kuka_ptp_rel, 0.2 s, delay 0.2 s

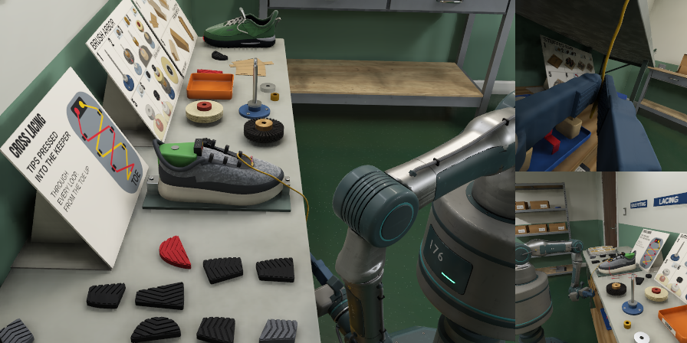R joints -12 90 105 -87 104 15, 429 -163 693, 21 -95 24, -98 -21 0, 3. Torso joints 118. Base. Camera 849 650 1502, -29 -79 -54, -94 34 2

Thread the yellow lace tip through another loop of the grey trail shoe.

PTP_REL {A1 -0.25, A2 -7.45, A3 5.61, A4 2.71, A5 -3.11, A6 0.31}
GRIP(0.0)
